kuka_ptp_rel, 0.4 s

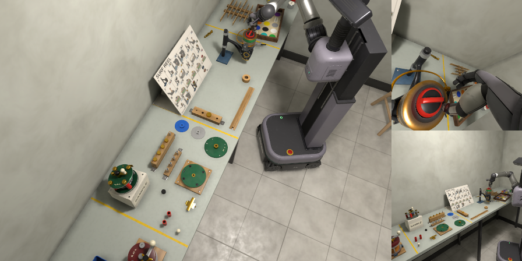R joints 156 61 46 122 -90 -110 117, 398 -277 262, 0 0 -100, 28 -96 0, 46, tips 12 11 104, 20 69 105, 5 69 105, -8 34 56. Torso joints 697. Base. Camera 820 1085 1515, -4 -50 -87, -100 8 0

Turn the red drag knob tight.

PTP_REL {A1 -0.36, A2 -1.09, A3 0.87, A4 0.90, A5 1.48, A6 -0.09, A7 1.93}
GRIP(45.9)
